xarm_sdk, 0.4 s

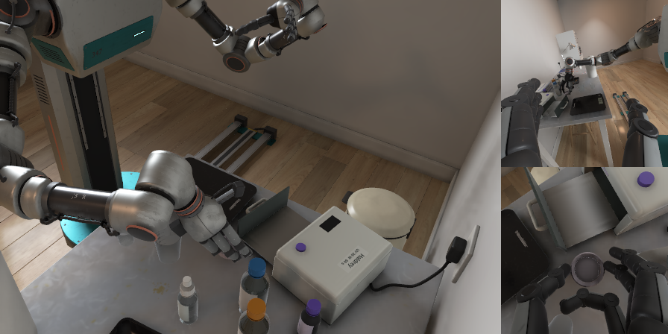R 685 -309 810, 30 40 -86, 82 -57 2, 49, tips 0 -30 145, 23 45 147, 0 37 147, -23 -22 102. L 479 165 1041, 3 -100 -7, -95 -1 -31, 126, tips 0 76 145, 23 -74 147, 0 -74 147, -23 -74 147. Camera 985 -806 1495, -36 68 -64, 86 51 6
right.set_servo_cartesian([685.0, -309.0, 810.3, 178.4, -30.1, 56.1])
right.set_gripper_position(334)
right.move_thumb(0.0, -30.1, 145.1)
right.move_index(23.0, 45.5, 146.7)
right.move_middle(0.0, 37.1, 147.3)
right.move_ring(-23.0, -22.5, 102.2)
left.set_servo_cartesian([478.7, 164.8, 1041.0, -102.8, -71.7, -166.0])
left.set_gripper_position(850)
left.move_thumb(0.0, 75.8, 144.9)
left.move_index(23.0, -74.1, 146.5)
left.move_middle(0.0, -74.1, 146.5)
left.move_ring(-23.0, -74.1, 146.5)

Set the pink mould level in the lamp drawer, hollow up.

right.set_servo_cartesian([692.3, -296.9, 836.8, 178.5, -30.2, 45.8])
right.set_gripper_position(235)
right.move_thumb(0.0, -27.3, 145.1)
right.move_index(23.0, 45.8, 146.7)
right.move_middle(0.0, 32.6, 146.8)
right.move_ring(-23.0, -22.6, 102.2)
